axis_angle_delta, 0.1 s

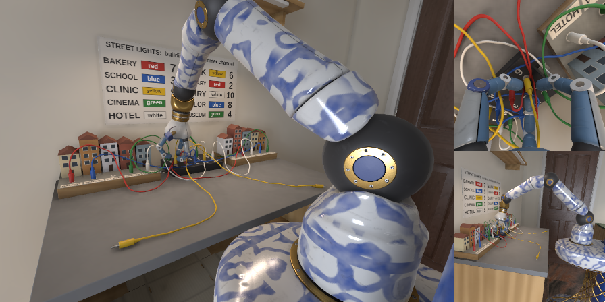R 662 24 57, 22 5 -97, 92 31 23, 25, tips 0 -20 133, 18 10 133, -18 10 133. Base. Camera -41 297 279, 79 -57 -25, -57 -82 4

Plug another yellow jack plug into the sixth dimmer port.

position: 0.0 -0.1 0.8; rotation: -0.48 0.87 -0.09 5.7; gripper: 2.5; thumb: 0.0 0.0 -0.1; index: 0.0 0.0 0.0; middle: 0.0 0.0 0.0
base: 0.0 0.0 0.0
